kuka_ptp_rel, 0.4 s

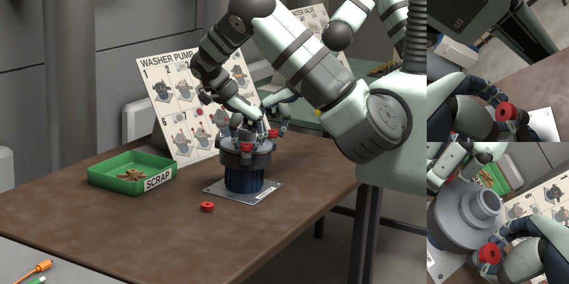R joints 147 17 58 137 51 7 12, 393 -53 135, -1 -1 -100, 97 23 -1, 26, tips 12 20 104, 20 59 105, 6 59 105, -8 34 47. L joints 138 14 34 99 5 -71 -129, 393 73 136, 0 0 -100, 87 50 0, 26, tips 14 -20 105, 20 -58 106, 5 -59 106, -9 -36 47. Torso joints 657. Base. Camera -331 1405 643, 49 -81 -32, -85 -53 3

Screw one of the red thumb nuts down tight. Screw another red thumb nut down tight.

R: PTP_REL {A1 -7.41, A2 17.99, A3 -3.66, A4 -6.61, A5 -17.58, A6 -13.77, A7 -58.79}
R: GRIP(34.4)
R: SET_thumb({thumb_x -0.9, thumb_y -3.2, thumb_z -0.1})
R: SET_index({index_x 0.1, index_y 2.7, index_z 0.0})
R: SET_middle({middle_x 0.0, middle_y 3.1, middle_z -0.1})
R: SET_ring({ring_x 0.0, ring_y 0.5, ring_z 4.1})
L: PTP_REL {A1 3.12, A2 16.27, A3 4.27, A4 15.33, A5 5.84, A6 27.62, A7 31.81}
L: GRIP(36.4)
L: SET_thumb({thumb_x -0.7, thumb_y 4.9, thumb_z -0.6})
L: SET_index({index_x 0.0, index_y -5.4, index_z -0.6})
L: SET_middle({middle_x 0.0, middle_y -3.1, middle_z 0.1})
L: SET_ring({ring_x 0.0, ring_y 2.3, ring_z 6.7})
